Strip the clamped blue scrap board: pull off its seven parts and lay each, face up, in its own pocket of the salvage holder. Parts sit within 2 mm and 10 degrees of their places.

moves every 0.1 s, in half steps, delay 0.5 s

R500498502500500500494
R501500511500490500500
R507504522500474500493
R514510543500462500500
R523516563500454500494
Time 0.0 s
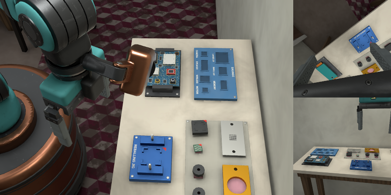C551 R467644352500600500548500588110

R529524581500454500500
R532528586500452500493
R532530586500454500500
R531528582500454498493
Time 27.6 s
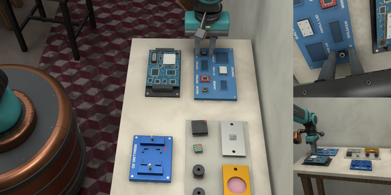C551 R531699445500600500400500506026

R382480479
R378488478
R389496481
R409498486
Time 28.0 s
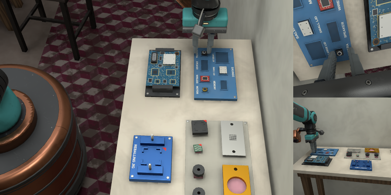C551 R528695445500600500400500506026

R436502490
R461506492
R481514495
R490518498
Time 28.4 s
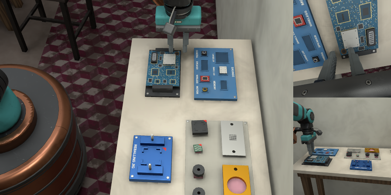C551 R510691442500600500400500506026

R496518499
R498512501
R498506500
hold
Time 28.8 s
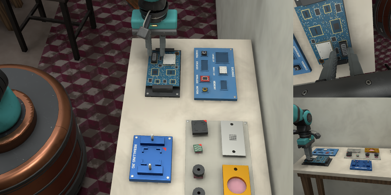C551 R497692440500600500400500506023

R498498500
hold
hold
R498498500500500500478
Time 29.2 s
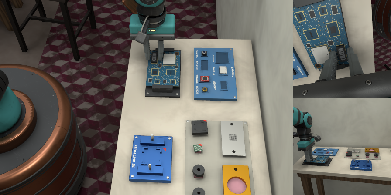C551 R496695440500600500400500506023

hold
hold
hold
R498494500
R498490500
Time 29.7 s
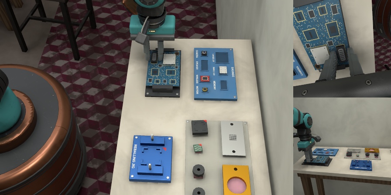C551 R496695440500600500400500506023

R498484500
R498476500
R498472500
R498476500
R496482499
hold
R498494500
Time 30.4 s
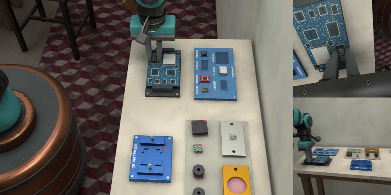C551 R496695440500600500400500506015

hold
hold
hold
R515498498
